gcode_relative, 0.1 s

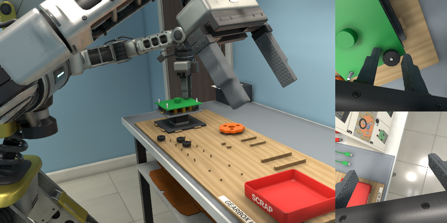R 470 -514 289, 37 -41 -83, -74 -67 0, 110. L 477 280 106, 0 0 -100, 41 91 0, 34. Base. Camera 328 -906 378, 6 96 -27, 99 -9 -8

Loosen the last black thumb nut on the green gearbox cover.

G4 P0
